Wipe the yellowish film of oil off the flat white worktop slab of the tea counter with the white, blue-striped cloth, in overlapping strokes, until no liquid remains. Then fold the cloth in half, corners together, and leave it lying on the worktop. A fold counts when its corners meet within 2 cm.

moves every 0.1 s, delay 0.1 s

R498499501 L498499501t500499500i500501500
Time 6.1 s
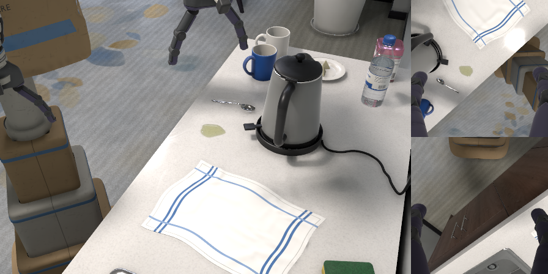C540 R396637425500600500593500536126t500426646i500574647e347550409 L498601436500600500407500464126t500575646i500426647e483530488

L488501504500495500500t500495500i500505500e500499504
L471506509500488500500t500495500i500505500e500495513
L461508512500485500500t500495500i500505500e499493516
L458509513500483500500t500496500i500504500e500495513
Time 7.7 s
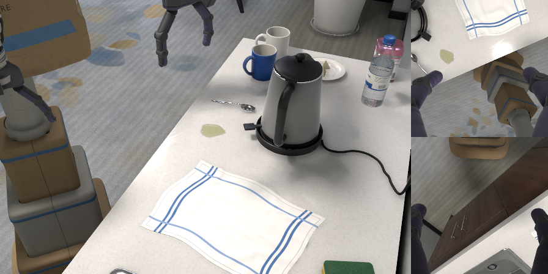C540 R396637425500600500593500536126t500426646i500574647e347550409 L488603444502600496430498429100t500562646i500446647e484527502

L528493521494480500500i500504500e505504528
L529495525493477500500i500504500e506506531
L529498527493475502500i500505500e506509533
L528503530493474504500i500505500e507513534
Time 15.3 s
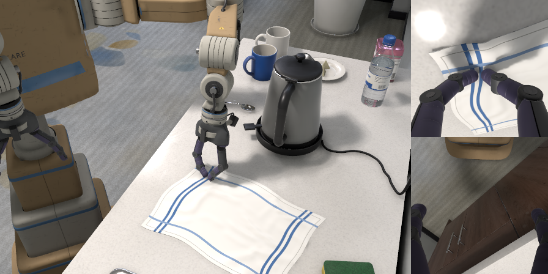C540 R396666425500600500593500536126t500426646i500574647e348587405 L497686436490597478576493435002t500510646i500491646e508607503

L500503514t500501500
L501503526
L501503535
L501503539i500494503
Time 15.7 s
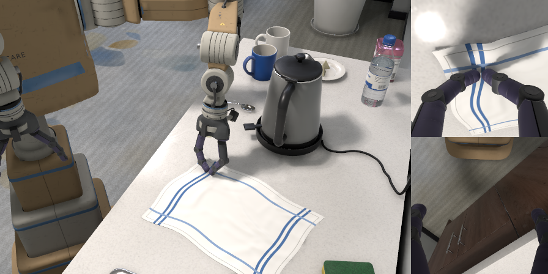C540 R396666425500600500593500536126t500426646i500574647e349587405 L497686440490597477576492435001t500511646i500493645e508608508

L502503539
L502503538i500493503
L503503538t500499500i500492503
L506503538i500491503
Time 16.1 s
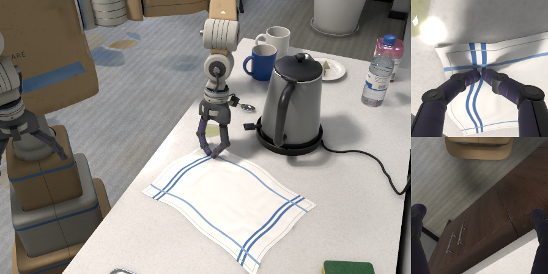C540 R396666425500600500593500536126t500426646i500574647e348587405 L499686457491597477576492435001t500511646i500494645e507609524

L510503537i500490504
L511503535i500490504
L511503535i500490504
L510503532t500500501i500489505
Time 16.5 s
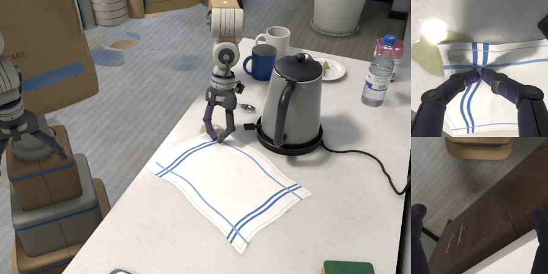C540 R396666425500600500593500536126t500426646i500574647e348587405 L504686472490597477576492435001t500510646i500493645e502609538

L505503526i500488505
L487503517
L468503511i500488504
L461503507i500487505
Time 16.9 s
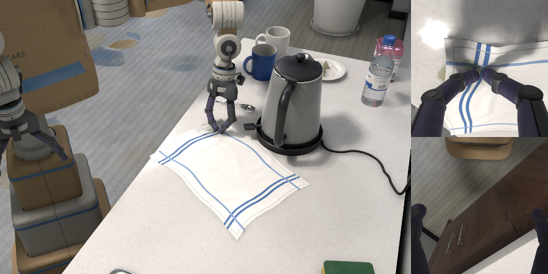C540 R396666425500600500593500536126t500426646i500574647e348587405 L502686480491597477576492436002t500511647i500492646e498609547

L467503504
L489503504i500486505
L513504505t500499499
L526504506
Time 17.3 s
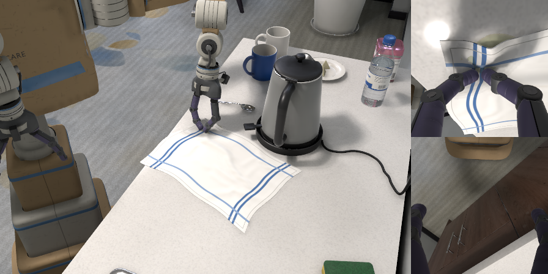C540 R395666425500600500593500536126t500426646i500574647e348587405 L495686482491597478576492435004t500510647i500490646e497609549

L529504507i500489504
L526505506e502495497
L518506505t500498499i500504499e502493498
L495506505t500493497i500515495
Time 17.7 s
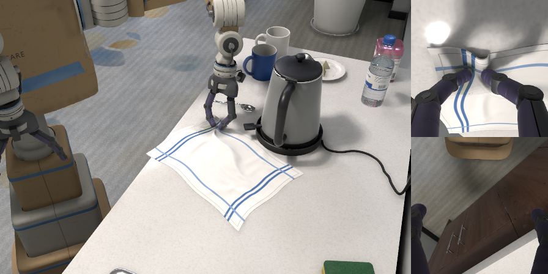C540 R395666425500600500593500536126t500426646i500574647e349587405 L505685483489597478576494435011t500510646i500483648e497608548

L473505504t500488495i500523491
L464503502t500484492i500526487
L468501503t500488494i500518491
L489501504t500491496i500514494
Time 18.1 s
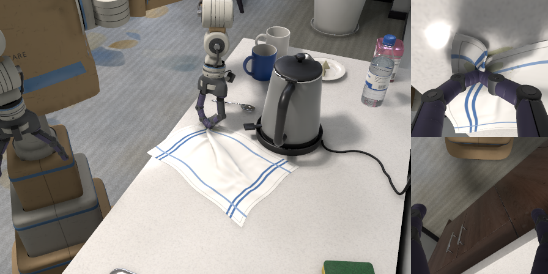C540 R396666425500600500593500536126t500426646i500574647e349587405 L498687484491597478576493436000t500505643i500495643e496606550

L512501504t500493497i500511495
L526501506t500494498i500509496
L528501506t500496499i500507498
L525501505t500497499i500505498
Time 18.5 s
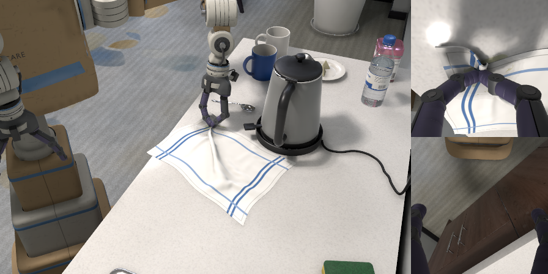C540 R395666425500600500593500536126t500426646i500574647e348587405 L500686486490597478576493435000t500505644i500494644e495606551

L517502504t500498500i500504499
L493502504t500499500i500503499
L470502504i500502500e495503510
L462502504t500499500i500501500
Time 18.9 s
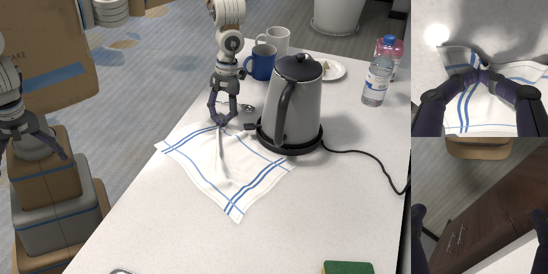C540 R396666425500600500593500536126t500426646i500574647e348587405 L506686487490597478576493436000t500506644i500493644e495605551

L467502504t500499500
L490502504i500500501
L512502505t500499500
L525502506i500499501
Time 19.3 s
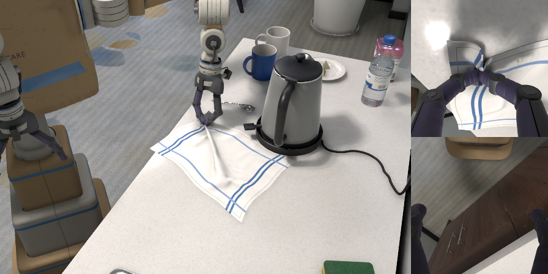C540 R395666425500600500593500536126t500426646i500574647e348587405 L496686488491597478576492435000t500507645i500494645e493606554

L527502505t500501501
L524502505i500498501
L517502505
L494502504t500502501
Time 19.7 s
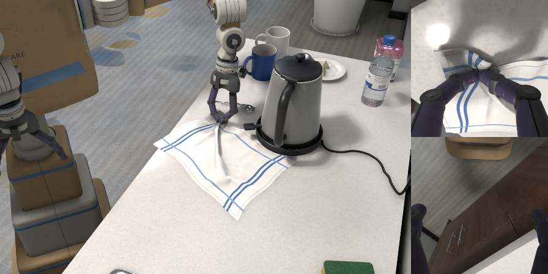C540 R396666425500600500593500536126t500426646i500574647e349587405 L507686490489597478576493435000t500506645i500492645e494605553

L472502503
L464502504t500499500i500500501e493503509
L467503504i500501500
L489502504t500497499
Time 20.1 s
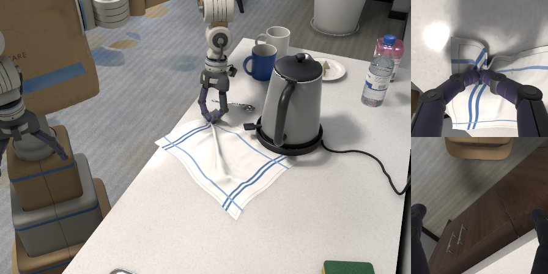C540 R396666425500600500593500536126t500426646i500574647e348587405 L498686491492597478576492436000t500509645i500493645e492605556

L511502505t500498500
L522502506i500499501
L525502506t500502501i500498501
L523502505
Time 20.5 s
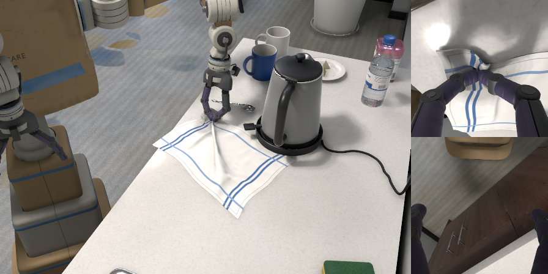C540 R396666425500600500593500536126t500426646i500574647e348587405 L503686492490597478576493435000t500506645i500493645e491605556

L519502504i500498501
L512502503i500499501
L506502503t500500501i500502500e502496498
Lt500498500i500504500e501495499
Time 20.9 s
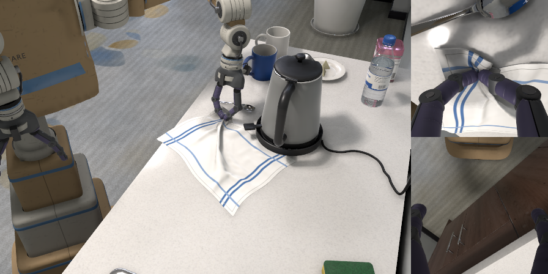C540 R396666425500600500593500536126t500426646i500574647e348587405 L509686493489597478576494435000t500506645i500491645e493605555

Lt500497499i500506499
Lt500499500i500503500
Lt500501500i500501500
L499501501t500502501i500500501
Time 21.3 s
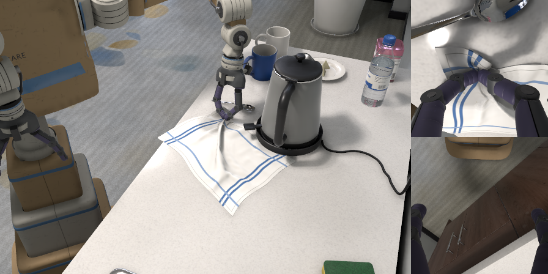C540 R396666425500600500593500536126t500426646i500574647e348587405 L510686494490597478576493435000t500505644i500493645e493603554

L499492501500501499500i500499501
L498483500500503499500e499489501
L492480491499506499500e502486496
L485483481498509498500t500503501i500498501e506494490
